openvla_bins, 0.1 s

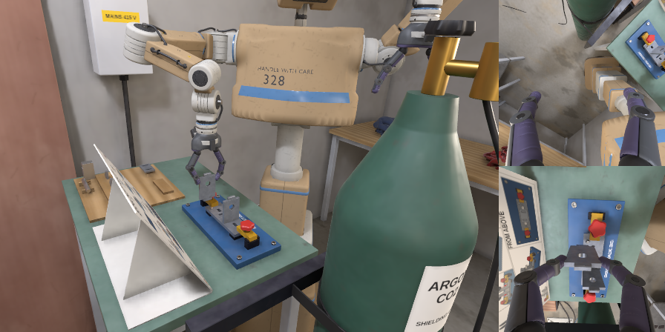R -130 37 942, -5 92 39, 82 -18 54, 47, tips 0 -31 145, 0 33 146. L 387 -187 756, -4 92 39, -98 -11 15, 126, tips 0 75 146, 0 -74 147. Base. Camera 560, 4 -92 -39

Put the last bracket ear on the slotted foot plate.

139 134 126 128 128 128 65 128 128 128 128 128 128 129 128 128 128 128 128 255 128 128 128 128 128 128 128 128 128
